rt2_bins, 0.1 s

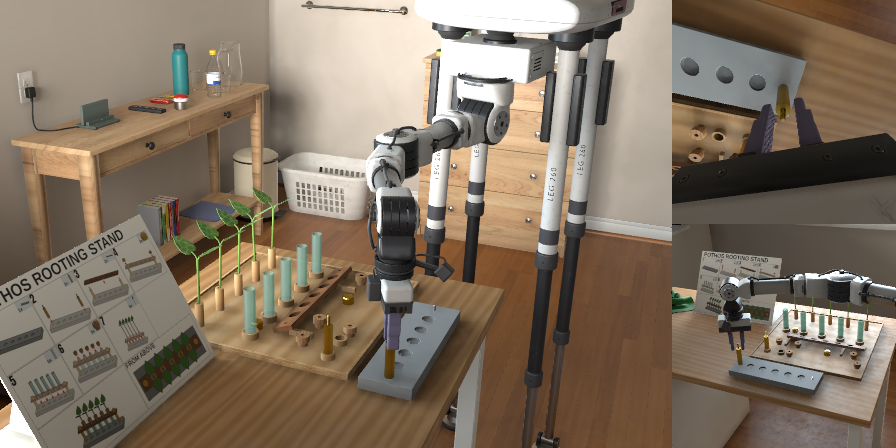R 919 131 104, 0 0 -100, 80 59 1, 25. Base. Camera 2021 689 775, -80 -49 -35, -53 85 2

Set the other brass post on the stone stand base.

0 127 124 137 128 128 143 166 128 128 128
